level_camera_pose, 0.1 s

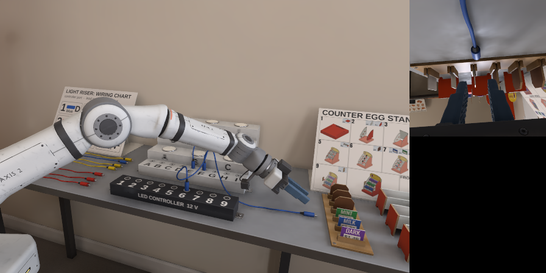R 293 364 663, 81 54 -22, 26 -1 96, 25. Base. Camera 427, 1 29 96, 100 -3 0
R573591416581554478526499596025 B500500500

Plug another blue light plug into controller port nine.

R574594416582553478526499597025
